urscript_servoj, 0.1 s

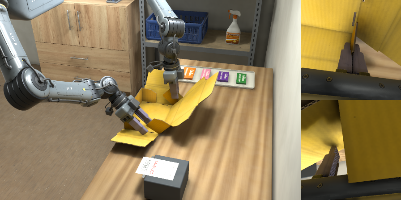R joints 38 27 -101 94 30 -64 72, 465 -64 34, 72 1 -70, 0 100 1, 52. L joints 68 26 -100 77 -60 -20 136, 525 150 58, 15 -1 -99, 2 100 -1, 6. Torso joints 559. Base. Camera 806 -1051 784, -26 81 -52, 95 30 -2
servoj([0.6644, 0.4775, -1.7551, 1.6323, 0.5266, -1.1240, 1.2561]) # right
rq_move(113) # right
servoj([1.1907, 0.4535, -1.7493, 1.3361, -1.0398, -0.3507, 2.3747]) # left
rq_move(238) # left
set_torso([0.559])
set_base([0.000, 0.000, 0.0000])

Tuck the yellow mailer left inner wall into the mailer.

servoj([0.6750, 0.4644, -1.7917, 1.6109, 0.5692, -1.1227, 1.2514]) # right
servoj([1.1629, 0.5217, -1.7756, 1.5087, -0.9319, -0.5601, 2.4269]) # left
rq_move(255) # left
set_base([0.000, 0.000, -0.0002])
